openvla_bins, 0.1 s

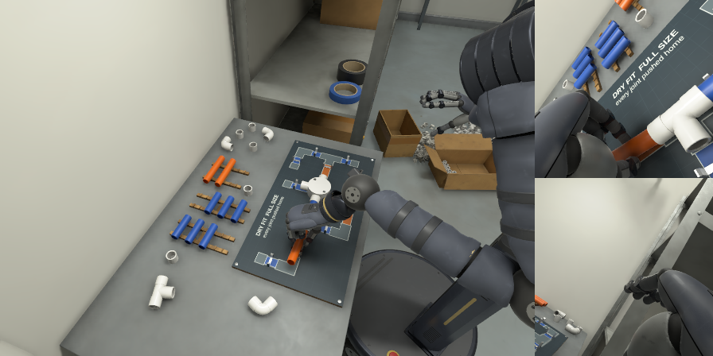R 473 -171 897, -85 27 45, -51 -63 -59, 96, tips 15 -12 123, 21 106 124, 4 106 125, -13 107 122, -28 104 102. L 81 152 764, -6 81 58, 93 25 -25, 6, tips 15 -32 124, 16 -61 125, 6 -45 62, -10 -43 56, -22 -42 51. Camera 700, -1 -68 -73

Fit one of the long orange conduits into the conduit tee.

128 128 128 128 128 128 255 128 128 128 128 128 128 128 128 128 128 128 128 128 128 128 128 129 129 135 130 126 0 128 128 128 128 128 128 128 128 128 128 128 128 128 128 128
